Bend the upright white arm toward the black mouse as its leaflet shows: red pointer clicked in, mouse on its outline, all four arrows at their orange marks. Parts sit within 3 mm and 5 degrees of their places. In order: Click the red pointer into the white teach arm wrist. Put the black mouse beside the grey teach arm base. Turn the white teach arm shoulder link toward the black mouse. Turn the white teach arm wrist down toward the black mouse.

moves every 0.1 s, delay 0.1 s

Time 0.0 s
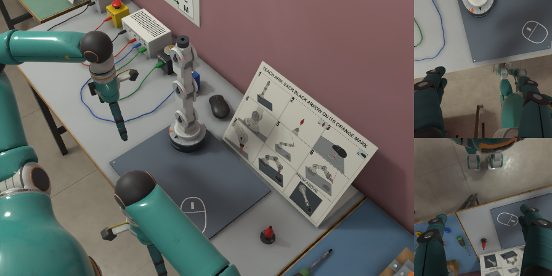C552 R469714346501600501456500590126t500425646i512574647m488574647e514670288 L438710435501600500543500410126t500575645i512426647m488426647e366670445

hold
R500497500e502502503 L500497500e501501502
R499490500e503503507 L499490500e501498505
R499482500500500499500e503498508 L499481499500500499500e500490504
R499475500e500492507 L499475499e499480500
R499473499501500499500e499488505 L499473500501500499500e498474496
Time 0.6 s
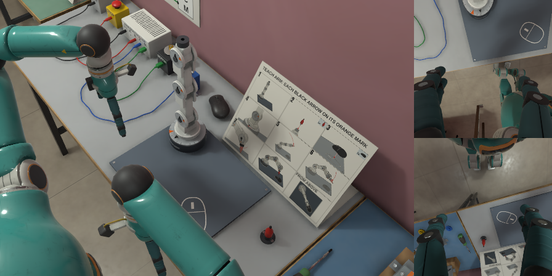C552 R468708345502600501456500590126t500425646i512574647m488574647e515670290 L438704434502600500543499410126t500575645i512426647m488426647e366668446

R499476499e498486502 L499476500e496471494
R500478500e496484500 L500477500e495469492
R500480500e496484500 L500480500e496469492
R500480500e495485499 L500480500e496467491
R500482500e495486497 L500482500e495463488
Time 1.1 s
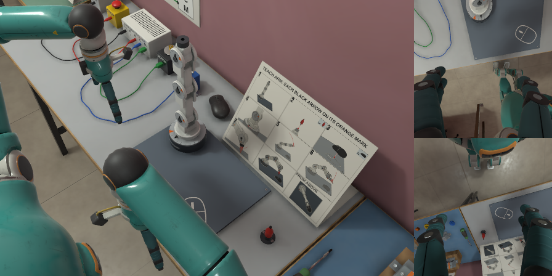C552 R468695345502600502456500590126t500425646i512574647m488574647e513662291 L438691434502600501543500410126t500575645i512426647m488426647e364652443

R501490501499500501500e496491496 L501490501499500501500e497463488
R502499501e499501499 L502499501e501480494
R502503501 L502503501e502495499
L501503501e502504502
R500497500500500500500 Le499502500
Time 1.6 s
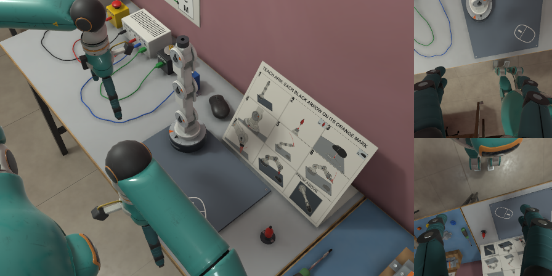C552 R469692346501600500456500590126t500425646i512574647m488574647e512660290 L438689435501600500543500410126t500575645i512426647m488426647e364638438

hold
hold
B501502500
B502506500
B504510500
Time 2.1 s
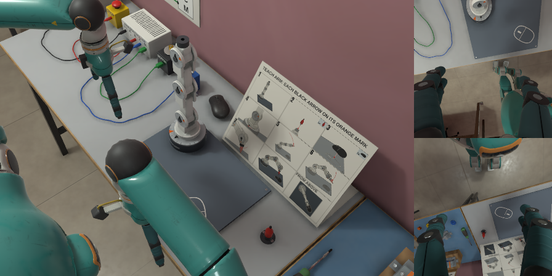C552 R469692346501600501456500590126t500425646i512574647m488574647e512659290 L438688435501600500543500410126t500575645i512426647m488426647e364639439

B505514500
B507517499
B508521499
B510525500
B511528500
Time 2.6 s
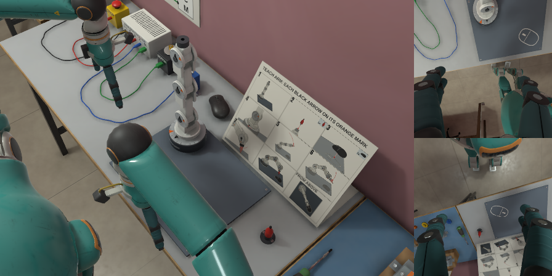C552 R468692355501600501457500590126t500425646i512574647m488574647e511659299 L438688444501600500543500410126t500575645i512426647m488426647e363639447

B512530499
B512532499
B513534499
B514536499
B515538499
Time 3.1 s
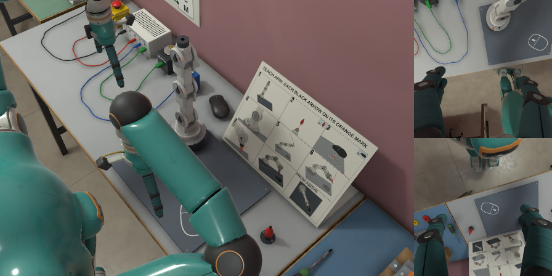C552 R466692373501600501457500590126t500425646i512574647m488574647e510659316 L437688463501600500543500410126t500575645i512426647m488426647e362639465

B515539499
B515539499
B515538500
B515538500
B514537499
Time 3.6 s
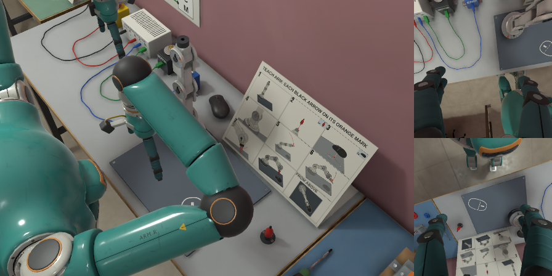C552 R465692396501600500457500590126t500425646i512574647m488574647e508659338 L435688485501600500542499409126t500575645i512426647m488426647e361639487

B514536499
B513534499
B513532499
B512530499
B511527500
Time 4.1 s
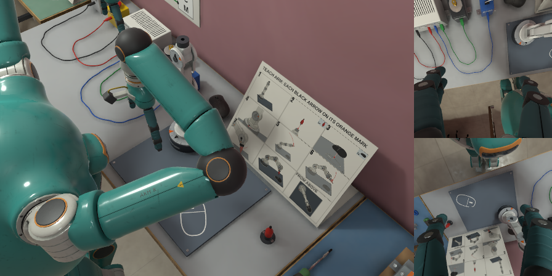C552 R464692416501600500457500590126t500425646i512574647m488574647e506659358 L434688505501600500542499409126t500575645i512426647m488426647e359639508

B509524500
B507520500
B506517499
B505513499
B504509500
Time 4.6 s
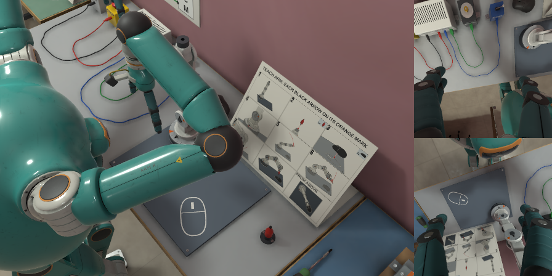C552 R463692428501600500458500591126t500425646i512574647m488574647e505659371 L433688517501600500542499409126t500575645i512426647m488426647e359639521

B502505500
hold
hold
hold
hold
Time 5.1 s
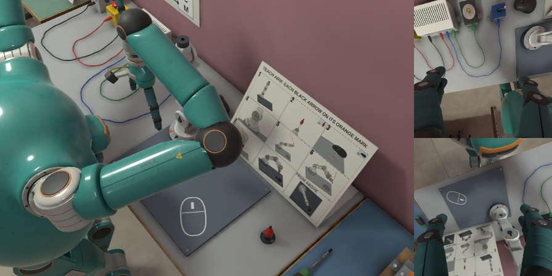C552 R462692429501600500458500591126t500425646i512574647m488574647e505659374 L433688519501600500542500409126t500575645i512426647m488426647e359639524

hold
R503502498t500507500i500493500m500493500e501499494
R508505495500499500500t500512500i500488500m500488500e502498487
R515510490t500511500i500489500m500489500e503496476
R522514486500498500500t500509499i500490499m500490499e503495467
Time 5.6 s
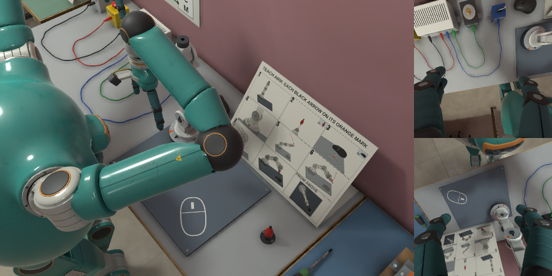C552 R465693428501600500457500590113t500434646i512564647m488564647e505659371 L433688519502600500542499409126t500575645i512426647m488426647e358639524

R529518482500498500500t500507500i500489500m500489500e502495458
R535521479500497500500t500506500i500489500m500489500e502502456
R538524476500497500500t500506500i500488500m500488500
R539525475500497500500t500507500i500489500m500489500
R540525476500496500500t500507500i500489500m500489500
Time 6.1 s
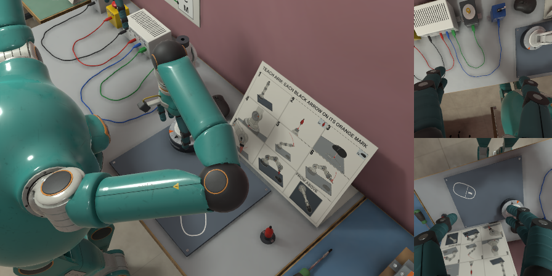C552 R482704417501600500453500588086t500445646i512548647m488548647e507660350 L433688519502600500542499409126t500575645i512426647m488426647e358639524

R539525476500496500500t500508500i500489500m500489500
R539526476500497500500t500509500i500495500m500495500
R540526475500497500500t500509500i500495500m500495500
R540525475500497499500t500509500
R540525476500497499500t500499500
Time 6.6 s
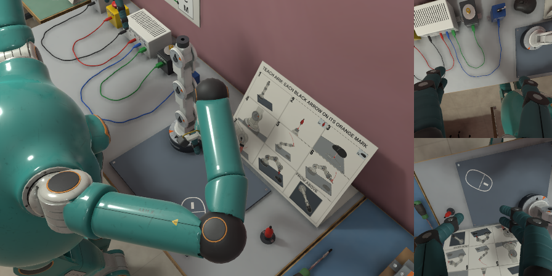C552 R504718404500600500447499585062t500458646i512537647m488537647e505671331 L433688519502600500542499409126t500575645i512426647m488426647e358639524

R539525476500497500500t500505499i500493499m500493499
R539525476500497500500t500504500i500499500m500499500e493507482
R539525475500496499500t500507499i500496499m500496499e494506486
R539525476500496499500t500502500i500503500m500503500e496512489
R538526476500497499500e497513491
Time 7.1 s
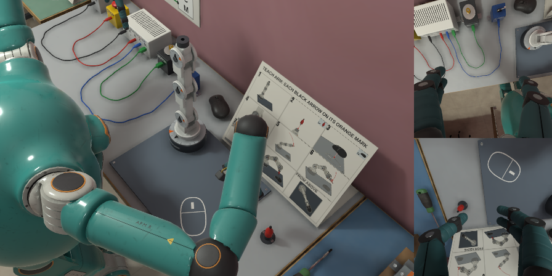C552 R525732390500600500442500581051t500464645i512532646m488532646e501676320 L433688519501600500542499409126t500575645i512426647m488426647e358639524

R537527477500497499500
R532529480500497499500
R525530484500497500500
R517528489
R511524494500499499500
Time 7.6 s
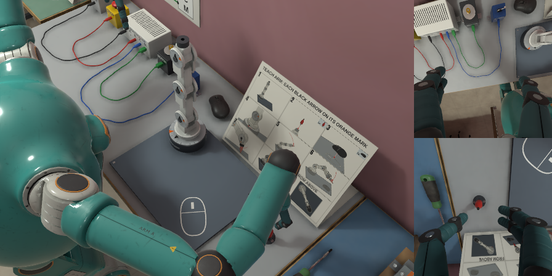C552 R542747379499600500437499578054t500464645i512535646m488535646e501683317 L433688519502600500542499409126t500575645i512426647m488426647e359639524

R505517498
R501510499
R500505500
R500502500
hold
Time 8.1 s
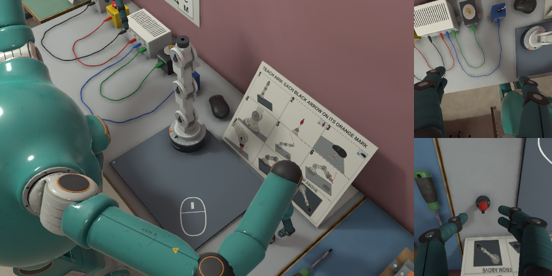C552 R544754379500600500437500577054t500464645i512535646m488535646e501687318 L433688519501600500542499409126t500575645i512426647m488426647e359639524

hold
R500503500t500505500i500495500m500495500
R500508500
R500515500t500505500i500495500m500495500
R499520500499499500500t500505500i500495500m500495500
R499522500t500505500i500495500m500495500
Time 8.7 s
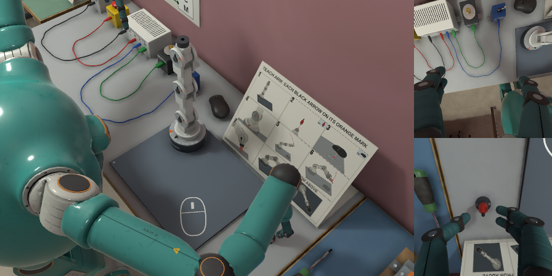C552 R544758378500600500437500577044t500469646i512530646m488530646e501688318 L433688519501600500542499409126t500575645i512426647m488426647e359639524

R500520500t500505500i500495500m500495500
R500517500t500505500i500495500m500495500
R500513500t500505500i500495500m500495500
R500508500t500505500i500495500m500495500
R500504500t500505500i500495500m500495500
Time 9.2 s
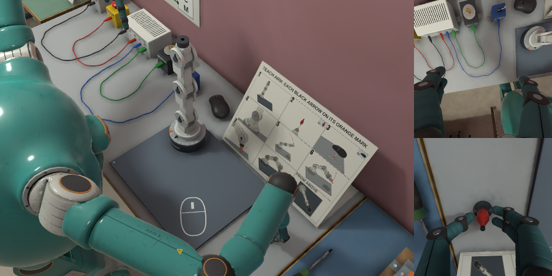C552 R544767379500600499436501577029t500477645i512523646m488523646e501693319 L433688519501600500542500409126t500575645i512426647m488426647e359639524

R500502500t500505500i500495500m500495500
Rt500505500i500495500m500495500
Rt500505500i500495500m500495500
Rt500505500i500495500m500495500
Rt500499500i500495500m500498500
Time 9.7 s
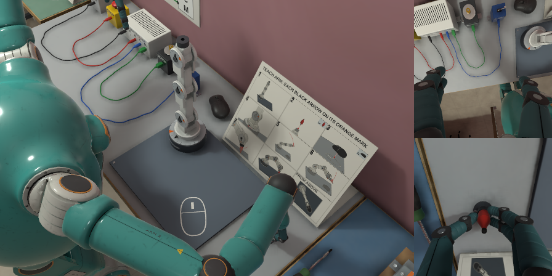C552 R544768378500600499436501577016t500483646i512516646m488516647e501694319 L433688519501600500542499409126t500575645i512426647m488426647e359639524

Ri500495500m500501500
Rt500506498i500497499m500496499
R500498500t500517493i500492496m500489496
R500496500t500519493i500491496m500488496
R500489501t500518492i500489495m500486494
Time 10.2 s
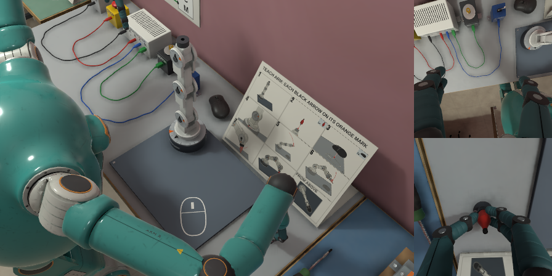C552 R544768378500600499436501577012t500485645i512512646m488515647e501693319 L433688519501600500542500409126t500575645i512426647m488426647e359639524

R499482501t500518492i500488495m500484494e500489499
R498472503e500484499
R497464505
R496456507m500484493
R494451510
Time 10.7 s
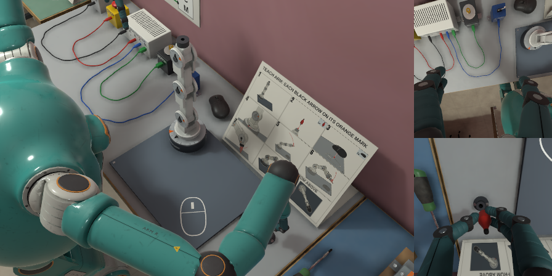C552 R542754380500600499436501577011t500486645i512512646m488515647e501687318 L433688519501600500542499409126t500575645i512426647m488426647e359639524

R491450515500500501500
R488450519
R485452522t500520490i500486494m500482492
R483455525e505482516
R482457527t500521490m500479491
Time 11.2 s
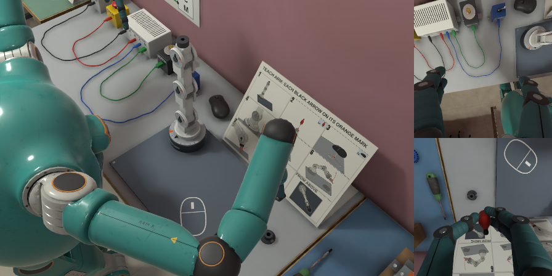C552 R536727389500600500436500577008t500487645i512506644m488517647e503679322 L433688519501600500542500409126t500575645i512426647m488426647e359639524

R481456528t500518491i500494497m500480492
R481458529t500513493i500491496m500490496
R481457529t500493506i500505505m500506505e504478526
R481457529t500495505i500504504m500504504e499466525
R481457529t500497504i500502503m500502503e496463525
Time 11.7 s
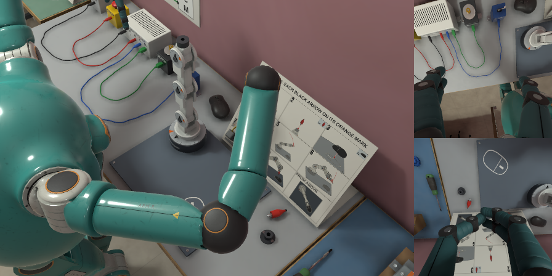C552 R526704405500600500436500577000t500495643i512505645m488506645e506669335 L433688519501600500542500409126t500575645i512426647m488426647e359639524

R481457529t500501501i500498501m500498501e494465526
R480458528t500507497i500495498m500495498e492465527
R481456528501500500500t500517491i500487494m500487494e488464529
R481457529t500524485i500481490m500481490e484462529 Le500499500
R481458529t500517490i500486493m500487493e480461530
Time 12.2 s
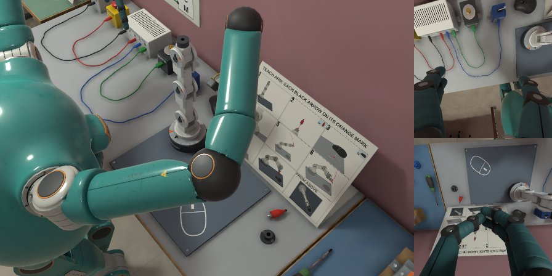C552 R516680420500600500436500577000t500498644i512503645m488503645e502649350 L433688519502600500542500409126t500575645i512426647m488426647e358638523

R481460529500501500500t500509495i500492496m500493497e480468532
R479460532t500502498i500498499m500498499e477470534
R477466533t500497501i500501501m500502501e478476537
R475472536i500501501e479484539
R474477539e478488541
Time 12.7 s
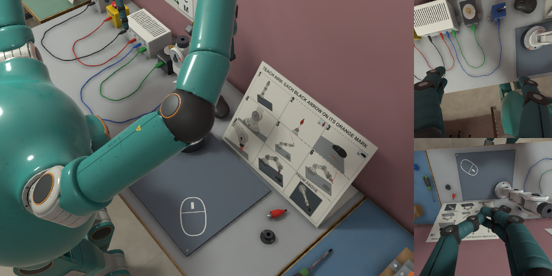C552 R504660437499600500437500577000t500496644i512504646m488504645e491632368 L433688519501600500542500409126t500575645i512426647m488426647e359639524

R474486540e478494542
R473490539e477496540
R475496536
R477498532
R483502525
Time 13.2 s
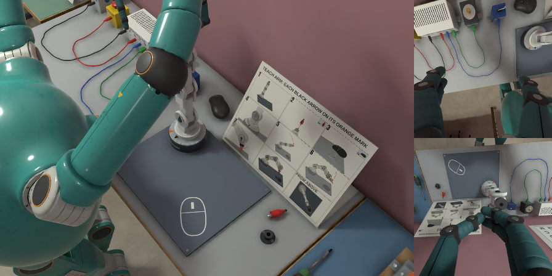C552 R490654458499600500437500577000t500496644i512504646m488505646e479628390 L433688519501600500542500409126t500575645i512426647m488426647e359639524

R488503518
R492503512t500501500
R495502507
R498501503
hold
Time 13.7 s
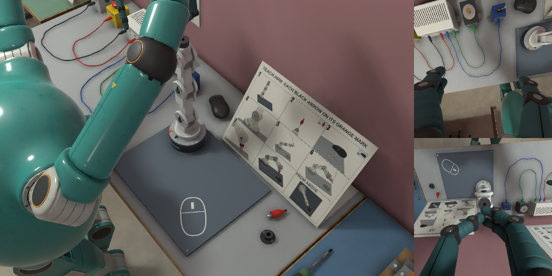C552 R485655465499600500437500577000t500496644i512504646m488505646e474630399 L433688519501600500542500409126t500575645i512426647m488426647e359639524

hold
R503503497 L500501500t500496500i500504500m500504500
R507506493500501500500t500492501i500507501m500507501 L499503501500501500500t500488500i500512500m500512500
R514511487t500480502i500516501m500520502 L499505501500503500500t500488500i500512500m500512500
R519515481500502500500t500470501i500528500m500525501e520501474 L499506502500504500500t500490500i500511500m500511500
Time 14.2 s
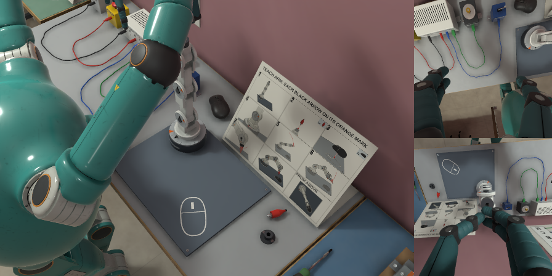C552 R487657463500600500437500578000t500492645i512507647m488508646e476630397 L433689519501600500541500409115t500567646i512434647m488434647e358640524

R525520474500503500500t500476500i500525500m500522500e524502467 L498509502500504500500t500493500i500511500m500511500
R530524470500504500500m500515499e526506463 L497511503500505500500t500495500i500504500m500504500
R533527467500504500500 L496514504500507500500t500495500i500504500m500504500
R534527467500504500500t500498500 L496515505500508501500t500499500i500500499m500500499
R534527466500504500500m500501500 L495518505500509501500t500498501i500507500m500507500
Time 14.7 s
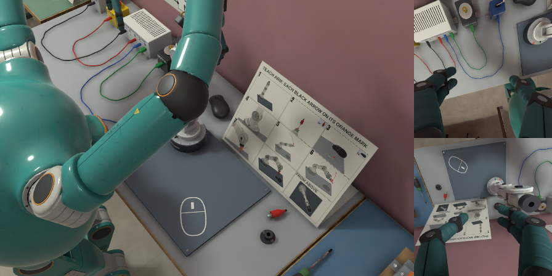C552 R502669448500600500442500582053t500465645i512534647m488534647e489633380 L432695521502600500531499405094t500557646i512445647m488445647e357645528

R533527467500504500500e517512467 L494519506500509500500t500500499i500502500m500502500
R531530468500504500500e515513469 L494521506500510500500t500497499
R529532470500504500500e514516470 L494522507500510500500t500489500i500508500m500508500
R528536472500504500500e512516473 L495521506500510501500t500498500i500500499m500500499
R527539474500504500500 L495520506500510500500t500495500i500504500m500504500
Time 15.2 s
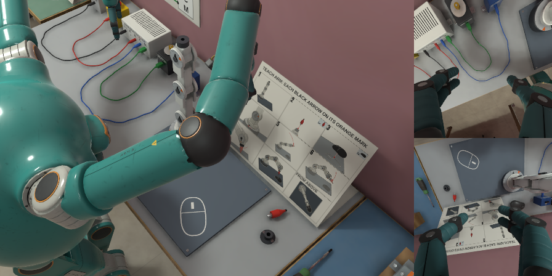C552 R519685431500600501448499586054t500464646i512535647m488535647e498641362 L429705524501600499514499401082t500550646i512451647m488451647e356661536

R524542475500504500500 L493521506501510500500t500503499i500496500m500496500e499536509
R523544476500504500500 L493522506500510501500e495524504
R522544477500504500500 L494521506500510501500t500503500e493515501
R522545477500504500500 L494521506500511500500e492512499
R522544478500504500500 L494521506500510500500e491509498
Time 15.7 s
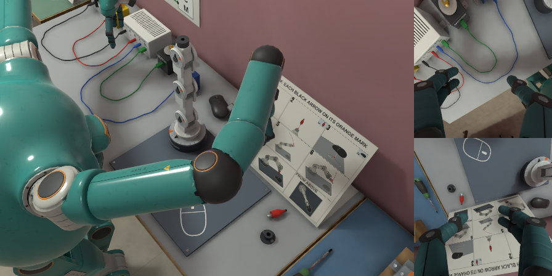C552 R532708418500600501455499589054t500464646i512535647m488535647e503651349 L426717528501600499495499400087t500553645i512449647m488449647e355678540

R522545477499504500500 L494521506500510501500e491510499
R522543478500504499500 L495519506501510500500e493514500
R522544478500504499500 L495520506500510500500e493516499
R522545478500504500500 L495519505500509500500e494512500
R522546478500504500500 L495517505500507501500e494506499
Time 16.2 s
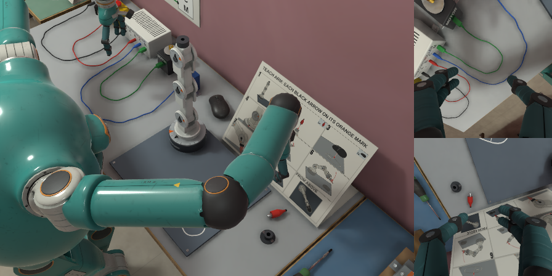C552 R543733406500600500462500592054t500464646i512535647m488535647e506661343 L423728531500600499476499403087t500553646i512448647m488448647e350684540

R520543481500503499500 L496512505500506500500e494501498
R515544484500503500500 L496511504500506500500e494501498
R510539489 L497509503500505500500
R507531493500502499500 L499507502500503500500
R503520497 L499504501
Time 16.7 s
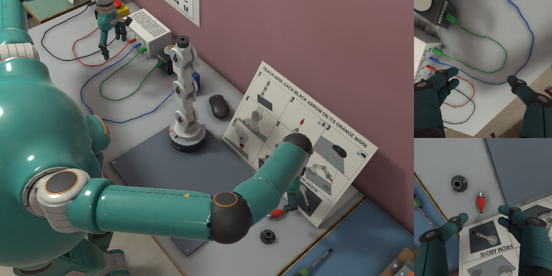C552 R552755398499600500467500594054t500464646i512535647m488535647e508673341 L421734533500600500466500406087t500553646i512448647m488448647e347687539

R501512499 L499503500500501500500
R500506500
hold
hold
hold
R500503500t500505500i500495500m500495500 L500500501
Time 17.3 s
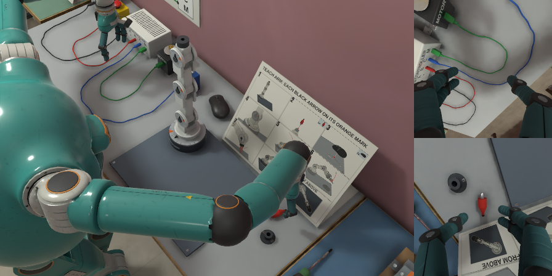C552 R552760397500600500468500595054t500464646i512535647m488535647e509677341 L421735533500600500465500406087t500553646i512448647m488448647e347688539

R499508500
R499515500t500505500i500494500m500495500
R499520500500501500500t500505500i500494500m500495500
R499522500t500505500i500494500m500495500e502509506
R500520500t500505500i500494500m500495500
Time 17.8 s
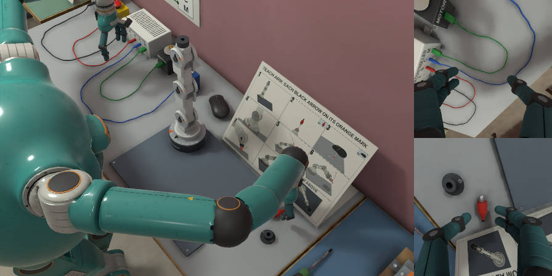C552 R552767397500600500468500595040t500471646i512528647m488529647e509680342 L421735534500600500465500406087t500553646i512448647m488448647e347688539

R500515500500500500500t500505500i500494500m500495500
R499512499t500505500i500494500m500495500
R500507500t500505500i500494500m500495500
R500504500t500505500i500494500m500495500
Rt500505500i500494500m500495500
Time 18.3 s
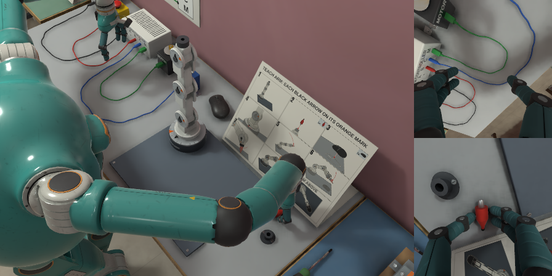C552 R552773397500600500468500595025t500478646i512520647m488521647e510683344 L421735534500600500465500406087t500553646i512448647m488448647e347687539

Rt500505500i500494500m500495500
Rt500505500i500494500m500495500
Rt500500499i500499499m500495500
Rt500505498i500494498m500497499
Rt500516494i500487495m500490496
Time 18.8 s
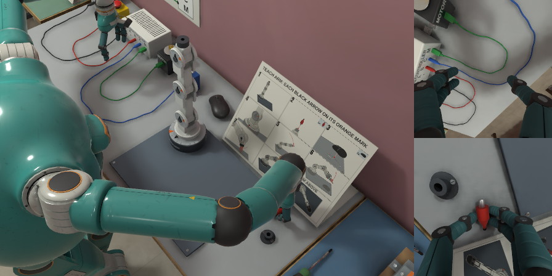C552 R552773398500600501468499595018t500482646i512517647m488516647e510683344 L421735534500600500465500406087t500553646i512448647m488448647e347687539

Rt500525488i500480492m500483492
Rt500527486i500478490m500481491
Rt500525487
R500502499i500478491
Rm500481492
R500500499
R500498499
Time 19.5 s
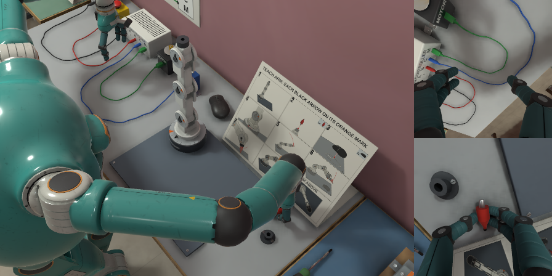C552 R552773397500600501468499595014t500484645i512516646m488515646e510683344 L421735534500600500465500406087t500553646i512448647m488448647e347687539

R500492499
R500484500501499500500
R499475502503498499500
R498468502505497498500
R496463503507494497500e493478480
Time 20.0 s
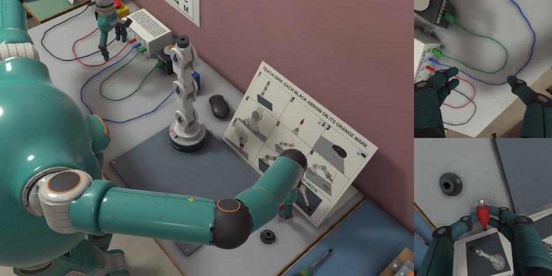C552 R552765398501600503467497594014t500484645i512516647m488515646e509680341 L421735534500600500465500406087t500553646i512448647m488448647e347687539

R494460504509492497500e491478477
R492458507512491496500e489481473
R491459508514490495500
R490460509514490495500
R488461511514489495500
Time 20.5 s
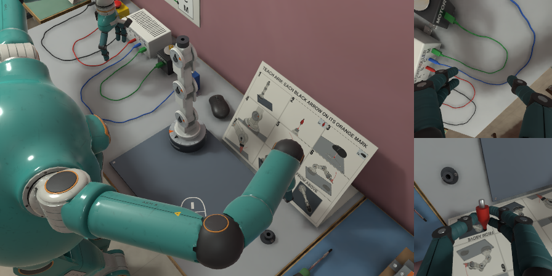C552 R548743401508597524451483586014t500484645i512516647m488515646e504670328 L421735534500600500465500406087t500553646i512448647m488448647e347688539

R485462514514489495500
R484463516515489495500
R484464516515489495500e489491484
R483464516514490495500e489492486
R483463517514490495500
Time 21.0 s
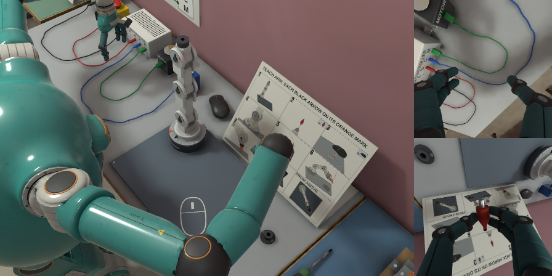C552 R540723409510586550433468567014t500484645i512516647m488515646e497665317 L421735534500600500465500406087t500553646i512448647m488448647e347687539

R483465516514489495500
R484465516515489495500
R484465516515489495500
R484465516514490495500
R483464517514489495500
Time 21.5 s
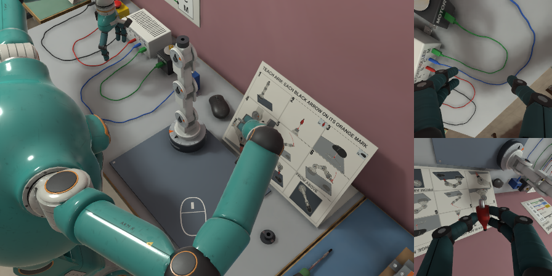C552 R531703419506569572418462543014t500484645i512516647m488515646e493664311 L421735534500600500465500406087t500553646i512448647m488448647e347687539

R484464517515489495500e498498499
R484465517515489495500
R484464517514490495500
R484465517514490495500
R484465517515489495500
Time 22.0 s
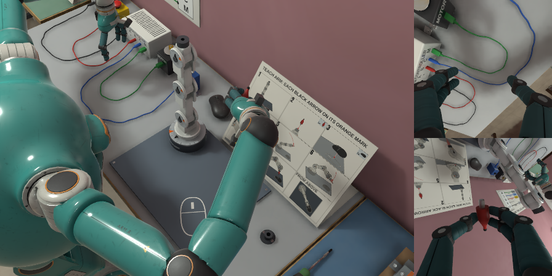C552 R522683428496548587409463516014t500484645i512516647m488515646e492664310 L421735534500600500465500406087t500553646i512448647m488448647e347687539

R484465517515489494500
R483468518514490494500
R481471520514489495500e513516514
R478475523514489495500e517524519
R477479525515489495500e519530524
